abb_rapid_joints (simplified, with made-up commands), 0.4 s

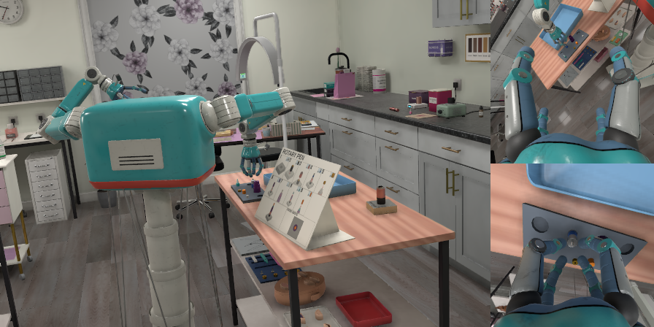R joints 80 50 -95 85 -87 65 53, 505 -246 80, 0 1 -100, -100 5 0, 29, tips 0 -21 123, 21 0 123, 0 21 123, -21 0 123. L joints 50 63 -5 113 -62 89 -101, 389 222 433, 9 -76 -64, -96 -23 14, 126, tips 0 73 123, 73 0 123, 0 -73 123, -73 0 123. Torso joints 530. Base. Camera -1762 -783 658, 95 24 -22, 22 -97 -9
T_ROB_R: MoveAbsJ [79.6,49.9,-94.9,85.3,-87.0,64.7,53.3], v10, fine, tool0;
T_ROB_R: g_MoveTo 28.9;
T_ROB_R: Set_thumb [0.0,-21.2,123.2];
T_ROB_R: Set_index [21.5,0.0,123.0];
T_ROB_R: Set_middle [0.0,21.1,123.1];
T_ROB_R: Set_ring [-21.1,0.0,123.1];
T_ROB_L: MoveAbsJ [50.1,63.3,-4.8,112.8,-62.3,89.1,-100.6], v10, fine, tool0;
T_ROB_L: g_MoveTo 126.1;
T_ROB_L: Set_thumb [0.0,72.7,123.1];
T_ROB_L: Set_index [72.8,0.0,123.1];
T_ROB_L: Set_middle [0.0,-72.8,123.1];
T_ROB_L: Set_ring [-72.8,0.0,123.1];
Set_torso [530.4];
Set_base [0.0,0.0,0.0];

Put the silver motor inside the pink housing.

T_ROB_R: MoveAbsJ [79.1,49.5,-95.0,84.9,-87.3,64.4,50.2], v20, fine, tool0;
T_ROB_R: g_MoveTo 29.3;
T_ROB_R: Set_thumb [0.0,-21.1,123.5];
T_ROB_R: Set_index [21.8,0.0,123.1];
T_ROB_R: Set_middle [0.0,21.5,123.2];
T_ROB_R: Set_ring [-21.5,0.0,123.2];
Set_base [-0.1,0.0,0.0];
